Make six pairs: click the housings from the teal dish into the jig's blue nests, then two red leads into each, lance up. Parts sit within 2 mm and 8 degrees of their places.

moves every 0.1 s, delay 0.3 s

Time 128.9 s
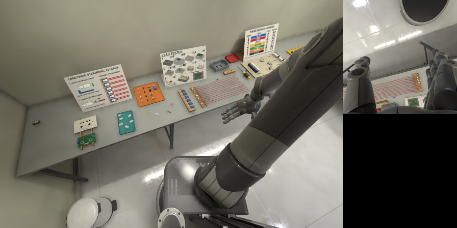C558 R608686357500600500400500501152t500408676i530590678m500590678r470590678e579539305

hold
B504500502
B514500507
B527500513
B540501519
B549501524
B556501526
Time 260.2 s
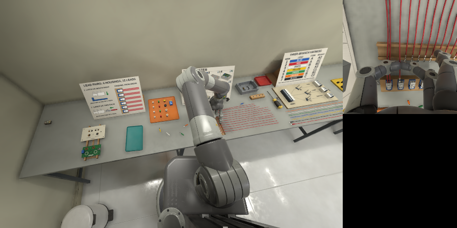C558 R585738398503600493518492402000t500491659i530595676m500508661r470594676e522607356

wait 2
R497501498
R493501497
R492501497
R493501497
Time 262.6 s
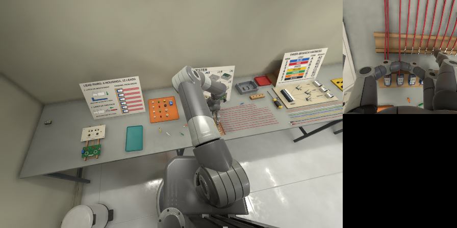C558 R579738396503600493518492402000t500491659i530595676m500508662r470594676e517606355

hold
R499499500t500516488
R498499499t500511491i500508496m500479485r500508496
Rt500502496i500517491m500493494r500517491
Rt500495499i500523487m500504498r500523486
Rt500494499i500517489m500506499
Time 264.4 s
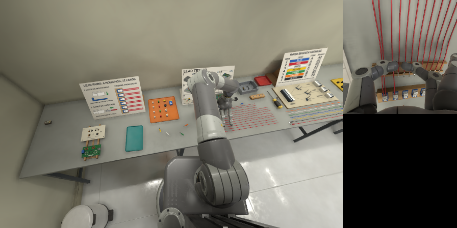C558 R602739397503599485517484403006t500484658i530624657m500513660r470625657e534612358

R500502500
hold
hold
Rt500501500
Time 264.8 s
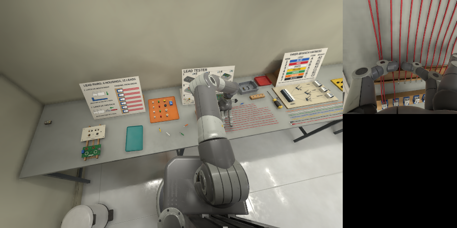C558 R603743397503599484517484403006t500484658i530624657m500513660r470625657e538617358

hold
hold
hold
hold
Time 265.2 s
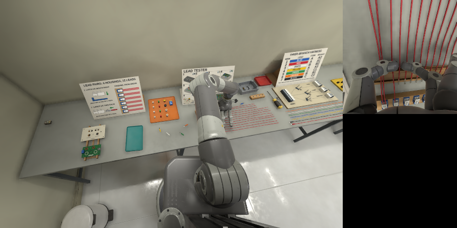C558 R603743397503599485517484403006t500485657i530624657m500513660r470625657e537617358

Rt500504500m500495500
hold
Rt500504500m500495500
Rt500504500m500495500
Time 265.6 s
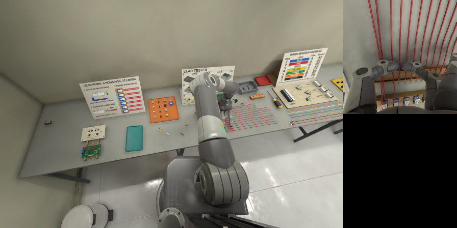C558 R603743397503599485517484403005t500485657i530624657m500513660r470625657e537617358

Rt500504500m500495500
Rt500504500m500494500
Rt500505500m500494499
Rt500505499
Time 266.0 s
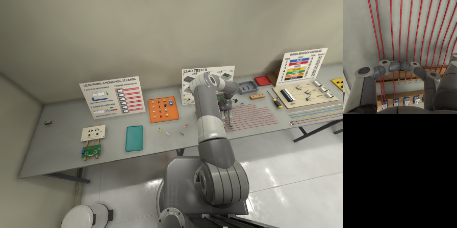C558 R603743397503599485517484403000t500489658i530624657m500509660r470625657e537617358

Rt500504497i500499500m500492495r500499501
Rt500510493i500495504m500482488r500494505
R499496500t500515488i500493506m500473480r500493506
R497488499501500500500t500517488i500492506m500471478r500492506
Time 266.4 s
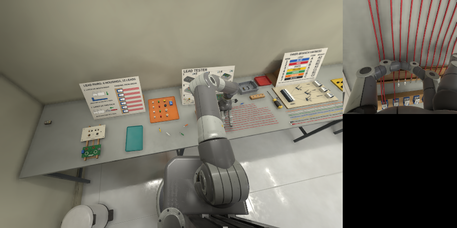C558 R603743397503599485517484403000t500490660i530624657m500508663r470625657e537617358

R491485499503499500500i500492506r500492506e485485499
R481489498505499500500i500492506r500492506e479482498
R477494497505499499500i500492505r500492505
R478498496503499499500i500492505r500492505
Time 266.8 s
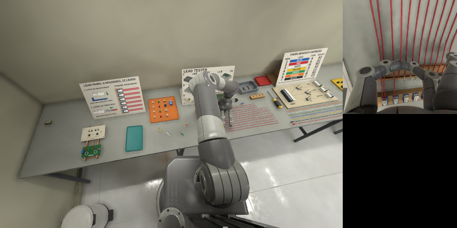C558 R602739396502599486517486402000t500491659i530616663m500508662r470617663e536614358

R482500496501500500500i500492505r500492505
R487501498i500492505r500492505
R493501498i500492505r500492505
Ri500492504r500492504
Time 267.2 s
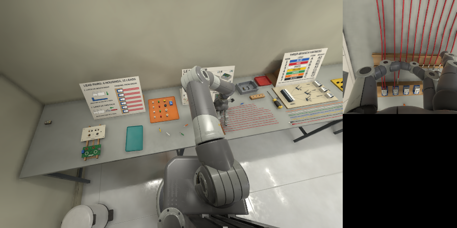C558 R592737395504600492518492402000t500491659i530607670m500508662r470607670e527607357

hold
hold
Ri500498501r500498501
hold
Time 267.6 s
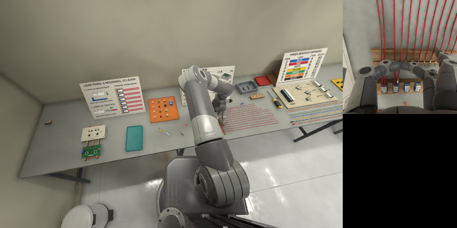C558 R590738395503600492518492402000t500491659i530599675m500508662r470599675e524606356

hold
Rr500499500
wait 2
R499500501
R498501501
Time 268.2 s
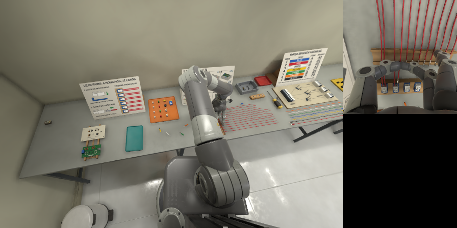C558 R590738395503600492518492402000t500491659i530595676m500508662r470595676e524606356

R497501500
R496501499
R495500499
R495500499
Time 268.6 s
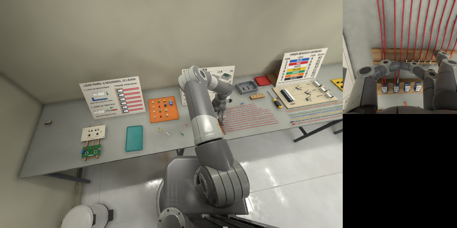C558 R589738395503600492518492402000t500491659i530595676m500508662r470594676e524607356

R496500499
R496500499
R495499499
R496500499
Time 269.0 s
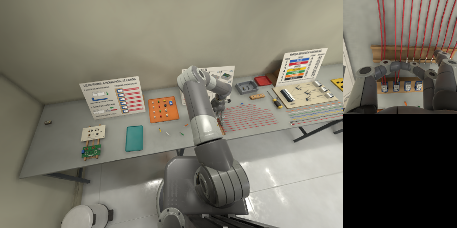C558 R588738395503600492518492402000t500491659i530595676m500508662r470594676e523606356

R498500499
R499500500
hold
hold
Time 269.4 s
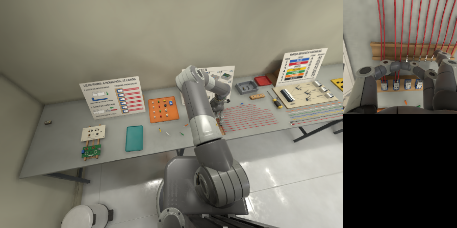C558 R586738394503600492518492402000t500491659i530595676m500508662r470594676e521606356

hold
R497500500
R493501501
R491501502
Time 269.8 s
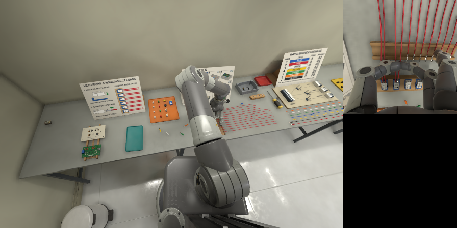C558 R585738394503600492518492402000t500491659i530595676m500508662r470594676e521606356

R491501501
R492500500
R493500499
R494500499
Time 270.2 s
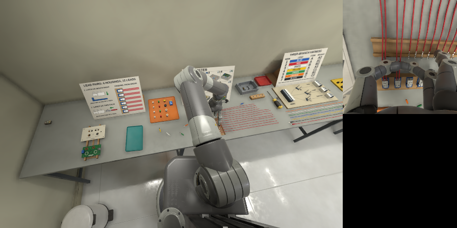C558 R582738395503600492518492402000t500491659i530595676m500508662r470594676e519606355

R495500499
R495500499
R494501499
R495501499
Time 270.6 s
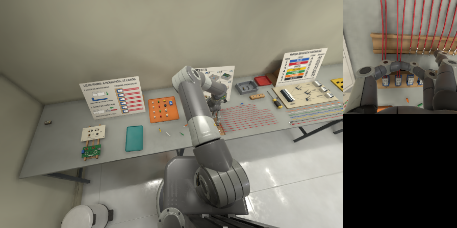C558 R580738395504600492518492402000t500491659i530595676m500508662r470594676e517605355

hold
hold
hold
hold
hold
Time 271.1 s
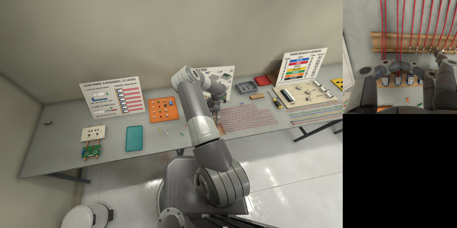C558 R579738394504600492518492402000t500491659i530595676m500508662r470594676e516605355

R498500500
R499500500
R500500500
R501500500
R501500500
R501500500
R501500500
